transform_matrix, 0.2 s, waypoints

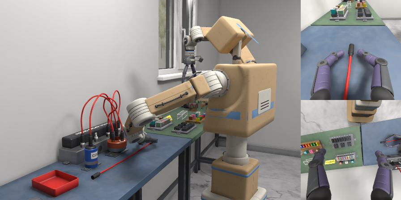R 374 -164 341, 0 0 -100, 0 100 0, 126, tips 0 -74 146, 0 74 147. L 430 158 24, 28 -87 -40, -95 -30 0, 34, tips 0 25 146, 0 -25 147. Base. Camera -464 1259 465, 62 -77 -15, -78 -63 0
right matrix: -1.000 -0.001 -0.001 0.374 -0.001 1.000 -0.001 -0.164 0.001 -0.001 -1.000 0.341; gripper: 0.126; thumb: 0.000 -0.074 0.146; index: 0.000 0.074 0.147
left matrix: 0.120 -0.953 0.279 0.430 -0.378 -0.304 -0.875 0.158 0.918 -0.001 -0.396 0.024; gripper: 0.034; thumb: 0.000 0.025 0.146; index: 0.000 -0.025 0.147
base: 0.000 0.000 0.000

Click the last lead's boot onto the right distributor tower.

right matrix: -1.000 -0.001 0.000 0.374 -0.001 1.000 0.000 -0.165 0.000 0.000 -1.000 0.341
left matrix: 0.122 -0.952 0.279 0.434 -0.385 -0.305 -0.871 0.146 0.915 -0.001 -0.404 0.011; gripper: 0.019; thumb: 0.000 0.019 0.146; index: 0.000 -0.017 0.147
base: 0.000 -0.001 0.000
